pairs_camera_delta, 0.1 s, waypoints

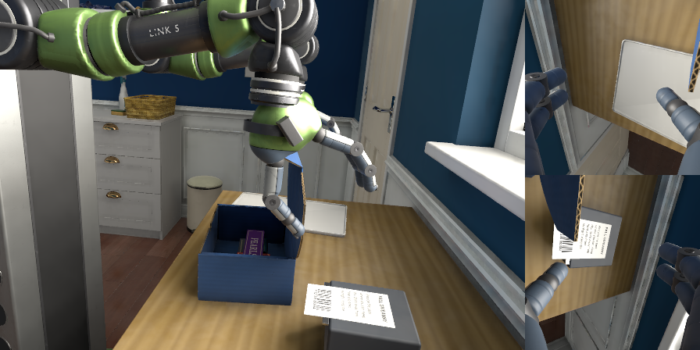R 87 35 499, 54 79 28, 82 -57 1, 90, tips 0 -55 146, 12 53 147, -12 53 147. L 124 -54 896, 46 87 18, -87 40 29, 89, tips 0 54 145, 12 -53 147, -12 -53 147. Base. Camera 378, 6 -96 -27

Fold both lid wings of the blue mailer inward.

R: position x=+32 y=+18 z=+10 rotation rx=-1.1 ry=-0.8 rz=+4.8 grip=+1 thumb thumb_x=+0 thumb_y=-1 thumb_z=-1 index index_x=+0 index_y=+0 index_z=+0 middle middle_x=+0 middle_y=+0 middle_z=+0 | L: position x=+0 y=+0 z=+1 rotation rx=+0.0 ry=-0.1 rz=-0.3 grip=+1 thumb thumb_x=+0 thumb_y=+0 thumb_z=+0 index index_x=+0 index_y=+0 index_z=+0 middle middle_x=+0 middle_y=+0 middle_z=+0 | base forward=+1 left=+0 turn_left=+0.0
